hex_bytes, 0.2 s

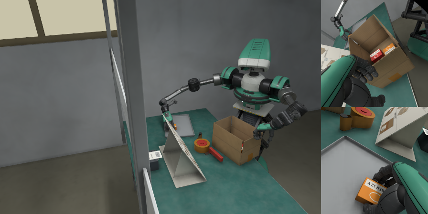R 55 999 1610, 24 97 2, 11 0 -99, 42, tips 15 16 125, 21 73 126, 4 74 125, -13 72 121, -28 75 110. L 572 803 1120, -1 100 0, 51 0 -86, 40, tips 15 -19 124, 21 -74 126, 4 -74 125, -12 -75 121, -27 -77 110. Base. Camera 1021, -2 45 89, 100 5 0

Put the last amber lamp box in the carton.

8128077EB800800800BC08088657E78007D47F67FE7DE7F9800800800800800800800800800800800800946800800800800800800800800800800800800800800800800800800
